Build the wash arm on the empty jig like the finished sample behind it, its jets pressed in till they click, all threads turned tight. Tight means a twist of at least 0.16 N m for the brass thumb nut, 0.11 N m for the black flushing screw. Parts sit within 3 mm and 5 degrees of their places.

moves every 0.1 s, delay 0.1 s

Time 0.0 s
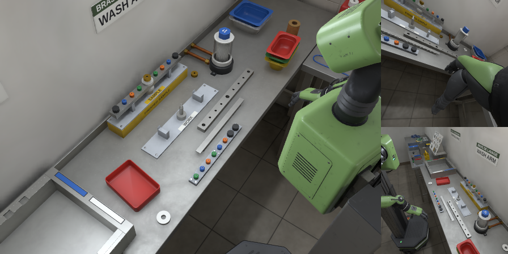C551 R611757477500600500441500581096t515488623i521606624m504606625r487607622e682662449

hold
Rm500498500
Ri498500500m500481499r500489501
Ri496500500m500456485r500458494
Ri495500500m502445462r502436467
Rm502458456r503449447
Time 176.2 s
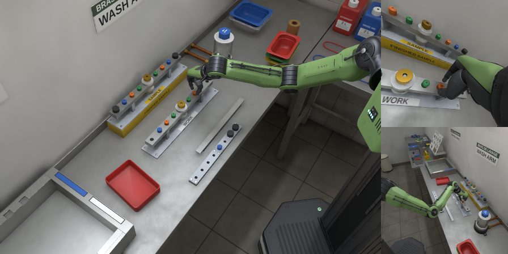C551 R510769518500600500440500580013t516527624i515565626m506545563r490542556e599735499

R516495461500489500500
R518501455500485499500m500500506r500500504
R518505453500483499500t500501500m500499503
R518507455500483500500m500500502
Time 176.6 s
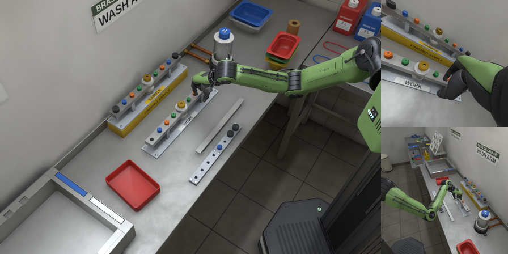C551 R516766503500600500429500571018t516524625i515570626m506543571r490540564e604740496

R517508457500483500500m500501502r500500501
R516509458500482500500
R516509458500482500500
R515509459499483499500
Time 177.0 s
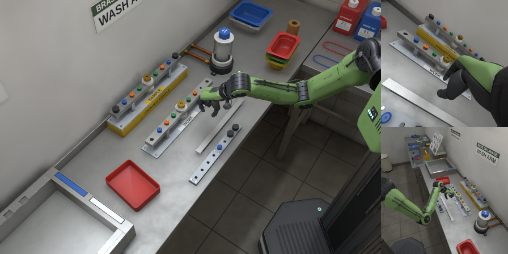C551 R524769485500600501413499550017t516524625i515570626m507544574r490540566e613748490

R514510461499483499500
R513511464500484500500
R513512468500486500500
R511512472500488500500
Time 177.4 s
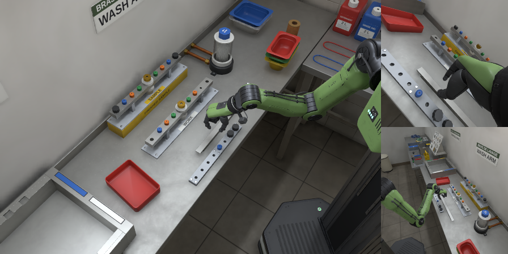C551 R530773469500600501404500526017t516524625i515570626m507544574r490540566e620753480

R509515477500490500500
R506516483500492500500
R503516491
R501514496499498500500
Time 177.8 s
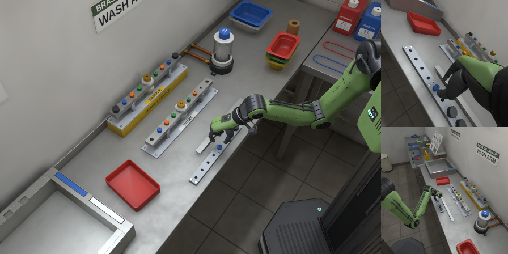C551 R534779459500600501401500511017t516524625i515570626m507544574r490540566e626756473

R501512499
R501510500
R500505500500500500500
hold
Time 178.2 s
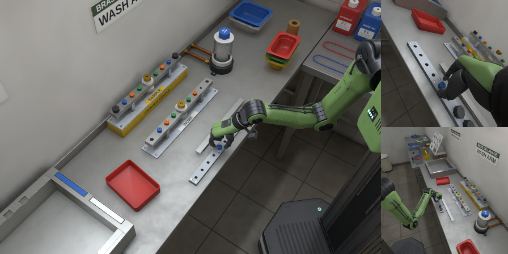C551 R534785458500600500400500509017t516524625i515570626m507544574r490540566e628756472

hold
Rt499506500i500494500
R499499500
Rt499506500i500494500
Rt500505500i500493500
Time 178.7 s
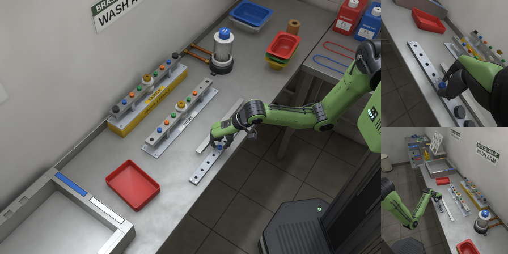C551 R534785458500600500400500509011t515528625i515566626m507544574r490540566e628756472

Rt500505500i500494500
Rt500501499i500497499
Rt501507498i501493498m500500499r500500499
Rt501512496i502488496m500500497r500500497
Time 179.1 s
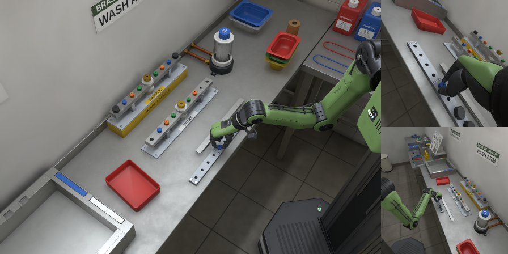C551 R534785458500600500400500509007t515531625i515562626m507544574r490540566e628756472

Rt502516495i503486495
R500499500m500500497r500500497
R500491500t501516495i502485495m500500497r500500497
R499482502500502500500m500500497
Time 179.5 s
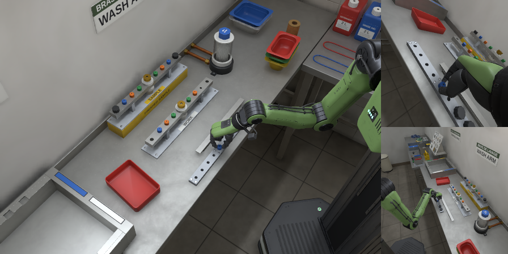C551 R534785458500600500400500509005t515532624i516561626m507544571r490540563e628756472

R496478512500507500500m500500497r500500497
R494478524500512500500
R492480532500515500500m500500497r500501497
R490484537500517500500
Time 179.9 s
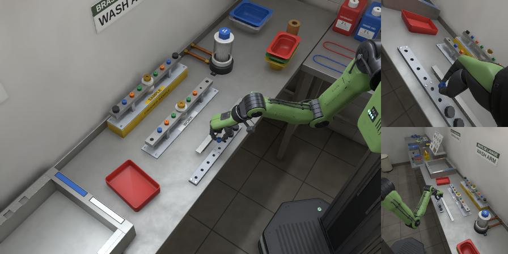C551 R533776463500600500402500519005t515532624i515561626m507544568r490540559e623755477

R490488538500518500500
R490489538500518500500t502515496m500500497r500501498
R490490538500518500500
R491491539500518500500
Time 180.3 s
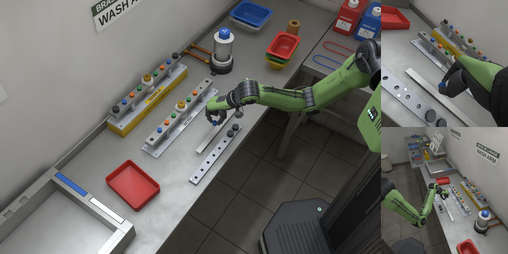C551 R529770479500600500410500544005t515532624i515561626m507544565r490541557e617750487

R491491539500518500500t502515495m500501499r500502499
R491491539500518500500
R491491539500518500500
R491492539500518500500
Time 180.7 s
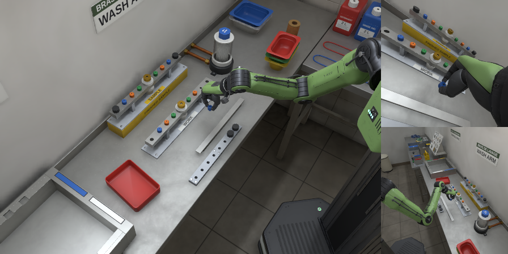C551 R525767495500600500425500566005t515533624i515561626m507545563r490543555e611744496

R491494539500518500500
R491494539500516500500
R491495537501514500500
R492497535500513500500
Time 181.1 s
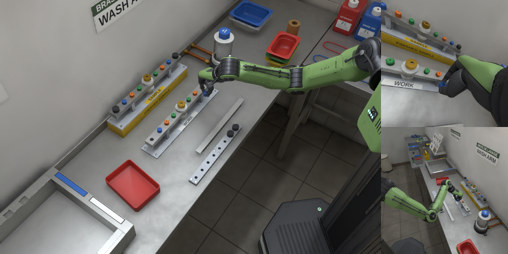C551 R520764512500600500445500584005t515533624i515561626m507545563r490544555e605738501

R494501530500510500500
R495504525500507500500
R497507517
R499509509
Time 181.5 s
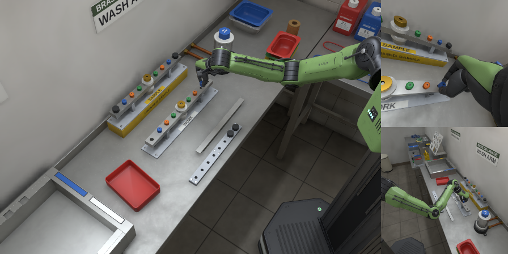C551 R517764525500600500459500591005t515533624i515561626m507545563r490544555e600733504

R500506503
hold
hold
R501502500
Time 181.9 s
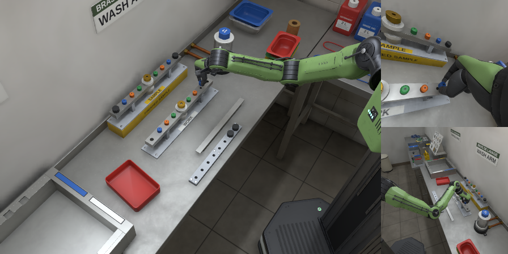C551 R517767527500600500460500591005t515533624i515561626m507545563r490544555e600733504

R500504500
R500505500500499500500
R500505500
R501505500500499500500
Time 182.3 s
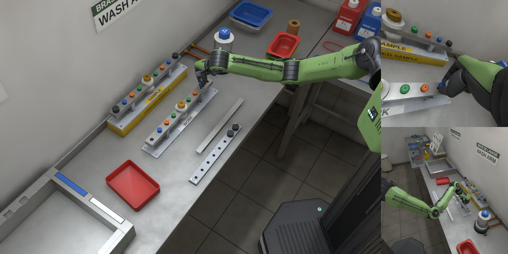C551 R517769528500600500459500591005t515533624i515561626m507545563r490544555e600733504

R500505500
R500505500500499500500
R500505500
R500504500500499500500
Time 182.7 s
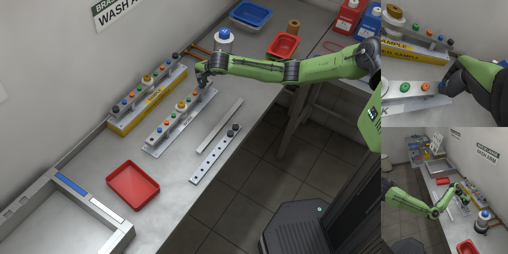C551 R517771528500600500458500591005t515533624i515561626m507545563r490544555e601734504

R500504499
hold
R500503500500500500500
hold
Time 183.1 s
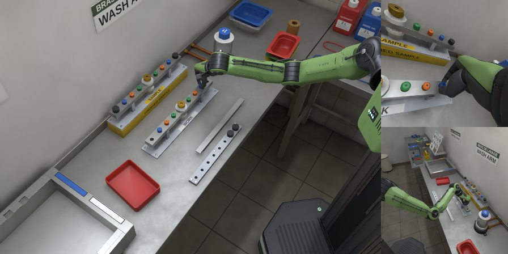C551 R516771528500600500457500590005t515533624i515561626m507545563r490544555e601734504

hold
R501503500t502518494i503481493r500500501
R501504500t504528488i506471486m500499501r500499501
R501505500t505534484i507466482m500499500
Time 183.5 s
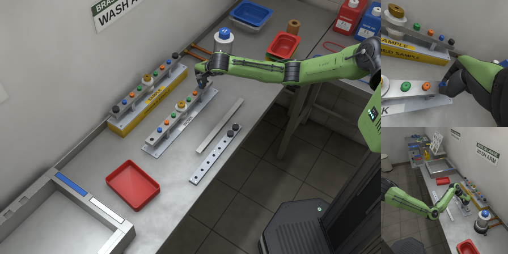C551 R517771528500600500457500590005t515533624i515561626m507545563r490543556e601734504

R501506500i507466482
R502508500i507466482
R503511501500499499500r500501500
R503514501
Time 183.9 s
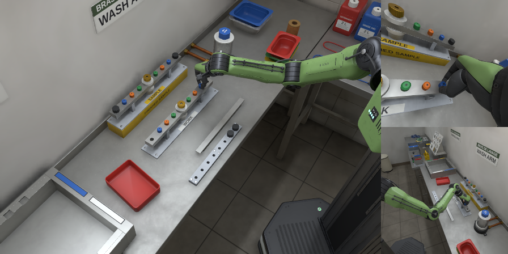C551 R517772528499600500457499590003t515534624i516561625m507544563r490543556e602734504

R504515501
R505518501
R505520501
hold
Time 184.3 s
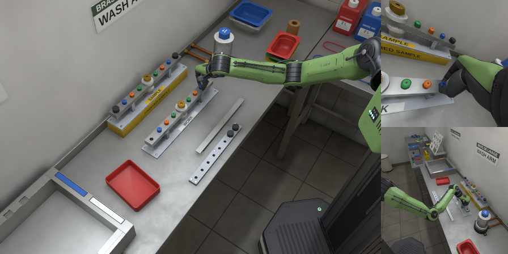C551 R517773527498600501456499590003t516534624i516561625m507544563r490544556e603735504

R504516502499500498500
R502511501
R501506501499501498500
R499502501
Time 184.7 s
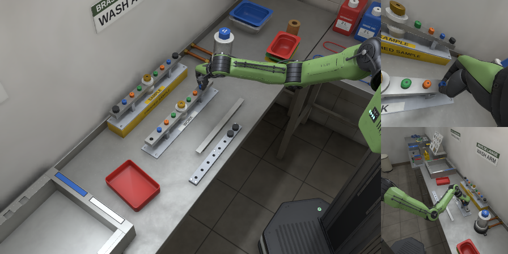C551 R517773527499600501456499590003t516534624i516561625m507544563r490544556e603735504

R498498501
hold
R499498500
hold
